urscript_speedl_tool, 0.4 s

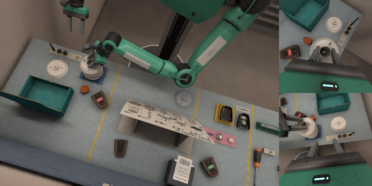R -241 829 607, -13 82 -56, -97 2 24, 51. L -166 884 460, -57 82 -7, -13 0 99, 42. Base. Camera 1030, 10 94 32, 99 -11 0

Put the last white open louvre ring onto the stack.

speedl(in_tool([0.000, 0.000, 0.000, 0.00, 0.00, 0.00]), a=5) # right
rq_move(138) # right
speedl(in_tool([-0.027, 0.000, 0.038, 0.00, 0.00, 0.00]), a=5) # left
rq_move(182) # left
set_base([0.000, 0.000, 0.000])
